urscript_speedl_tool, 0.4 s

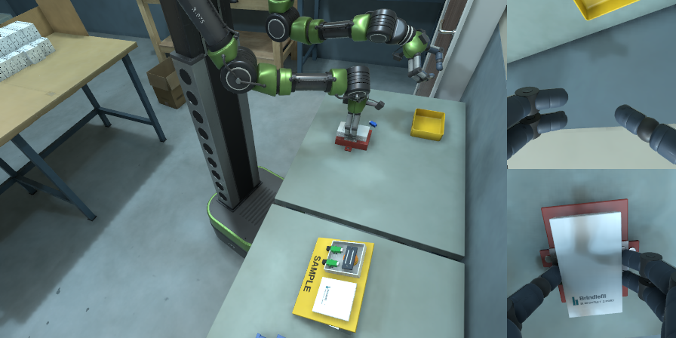R 282 725 813, 2 100 -4, -42 -3 -91, 53, tips 0 -36 145, 12 35 147, -12 35 147. L 518 552 837, 53 65 -55, 79 -12 61, 40, tips 0 29 129, 12 -28 130, -12 -28 130. Base. Camera 781, -8 74 67, 99 11 0

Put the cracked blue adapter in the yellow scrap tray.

speedl(in_tool([0.000, 0.000, 0.000, 0.00, 0.00, 0.00]), a=5) # right
rq_move(181) # right
set_thumb([0.000, 0.042, -0.019]) # right
set_index([0.000, -0.032, -0.010]) # right
set_middle([0.000, -0.032, -0.010]) # right
speedl(in_tool([0.001, 0.000, 0.001, 0.00, -0.01, 0.68]), a=5) # left
rq_move(175) # left
set_thumb([0.000, 0.000, 0.000]) # left
set_index([0.000, 0.000, 0.000]) # left
set_middle([0.000, 0.000, 0.000]) # left
set_base([0.000, 0.000, 0.000])
